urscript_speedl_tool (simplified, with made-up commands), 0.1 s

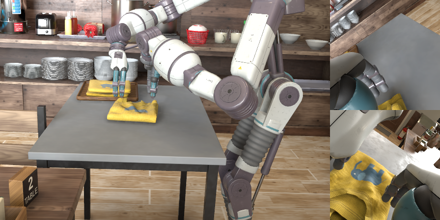R -166 414 1676, 0 100 -4, 2 -4 -100, 63, tips 21 16 153, 30 99 155, 6 100 155. L -31 412 1675, 0 100 -5, 3 -5 -100, 63, tips 21 -16 153, 30 -99 154, 6 -100 154. Base. Camera 487, 1 28 96, 100 -5 0

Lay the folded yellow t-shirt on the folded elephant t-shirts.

right: speedl(in_tool([0.002, -0.004, 0.019, -0.04, -0.01, 0.00]), a=5)
right: rq_move(120)
right: set_thumb([0.000, 0.000, 0.000])
right: set_index([0.000, 0.000, 0.000])
right: set_middle([0.000, 0.000, 0.000])
left: speedl(in_tool([0.001, -0.004, 0.019, -0.04, -0.02, 0.00]), a=5)
left: rq_move(121)
left: set_thumb([0.000, 0.000, 0.000])
left: set_index([0.000, 0.000, 0.000])
left: set_middle([0.000, 0.000, 0.000])
set_base([0.000, 0.000, 0.00])
